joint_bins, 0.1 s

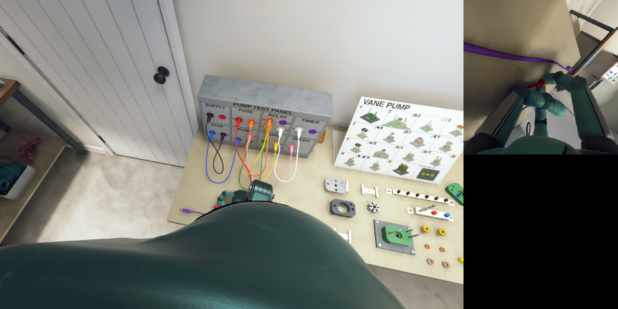R joints -3 -4 87 10 -85 -102, 315 141 857, -18 75 -64, -15 62 77, 21, tips 0 29 106, 12 7 150, -11 6 149. Torso joints 836. Base. Head 18 61. Camera 92 21 1713, 47 16 -87, 32 -95 0

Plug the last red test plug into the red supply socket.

128 128 128 128 128 128 10 128 128 128 128 128 128 128 128 127 128 128 128 128 128 128
